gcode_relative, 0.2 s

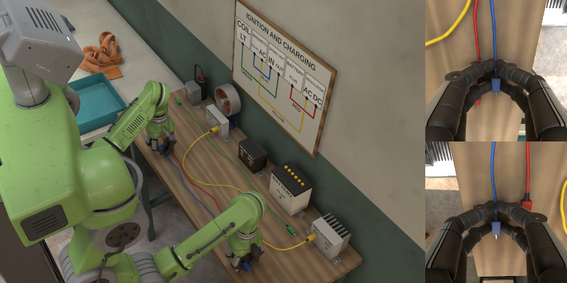R 396 -221 16, 1 0 -100, 100 0 1, 0, tips 19 -7 148, 18 7 148, -18 14 147, -18 -14 147. L 402 286 16, 1 -1 -100, -100 1 -1, 0, tips 18 5 148, 18 -7 148, -18 -13 147, -18 13 147. Base. Camera -31 -736 1189, 37 59 -72, 85 -53 0

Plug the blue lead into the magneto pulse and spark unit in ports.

T1 M100 (thumb) 0.0 3.9 -1.2
T1 M100 (index) 0.0 -3.4 -2.2
T1 M100 (middle) 0.0 -5.0 -1.9
T1 M100 (ring) 0.0 5.0 -1.9
T2 M100 (thumb) -0.1 -16.9 -13.2
T2 M100 (index) 0.0 22.7 -20.6
T2 M100 (middle) 0.0 22.9 -18.3
T2 M100 (ring) 0.0 -23.2 -17.8
